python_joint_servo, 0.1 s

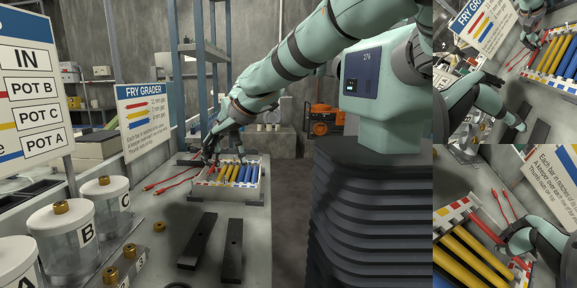R joints 84 28 -93 84 81 -79 116, 518 -29 952, -17 2 -99, 97 -16 -17, 8, tips 13 29 105, 18 49 105, 4 50 105. L joints 90 72 -100 117 -131 43 -138, 472 186 1045, 0 -1 -100, -88 48 0, 81, tips 13 10 103, 18 -89 104, 3 -90 105. Torso joints 347. Base. Camera 460 731 1229, 6 -96 -26, -100 -5 -4
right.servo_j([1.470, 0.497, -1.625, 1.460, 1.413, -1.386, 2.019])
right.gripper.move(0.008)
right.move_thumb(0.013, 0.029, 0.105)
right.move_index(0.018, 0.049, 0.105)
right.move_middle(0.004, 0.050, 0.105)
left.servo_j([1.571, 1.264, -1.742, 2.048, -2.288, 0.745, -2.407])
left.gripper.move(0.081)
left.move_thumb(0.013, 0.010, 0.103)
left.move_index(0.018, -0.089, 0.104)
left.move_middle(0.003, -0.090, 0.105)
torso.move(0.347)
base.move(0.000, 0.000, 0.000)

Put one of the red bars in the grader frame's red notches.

right.servo_j([1.466, 0.493, -1.626, 1.455, 1.408, -1.383, 2.019])
right.gripper.move(0.000)
right.move_thumb(0.014, 0.036, 0.103)
right.move_index(0.018, 0.045, 0.104)
right.move_middle(0.004, 0.049, 0.104)
